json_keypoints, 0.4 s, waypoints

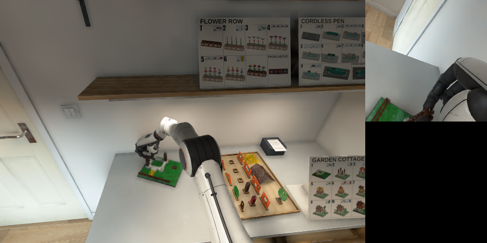R 779 300 85, 2 4 -100, 41 91 4, 3, tips 24 48 154, 26 80 157, 9 64 89, -15 61 79, -31 59 72. Base. Camera 32 150 823, 84 -7 -54, -9 -100 0
{"arm": {"points": [776.9, 295.1, 205.1, 774.3, 289.2, 84.8, 783.7, 309.9, 85.7], "thumb": [24.1, 48.3, 154.5], "index": [25.8, 80.3, 156.6], "middle": [9.1, 64.4, 88.9], "ring": [-14.7, 61.0, 79.4], "little": [-31.3, 59.3, 71.9]}, "base": [0.0, 0.0, 0.000]}

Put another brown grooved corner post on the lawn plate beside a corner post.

{"arm": {"points": [778.9, 297.6, 200.6, 776.7, 291.9, 80.3, 785.1, 310.0, 81.0], "thumb": [24.8, 55.3, 152.1], "index": [27.1, 73.7, 153.7], "ring": [-15.0, 61.5, 79.0], "little": [-30.6, 59.3, 71.9]}, "base": [0.0, -0.6, 0.000]}
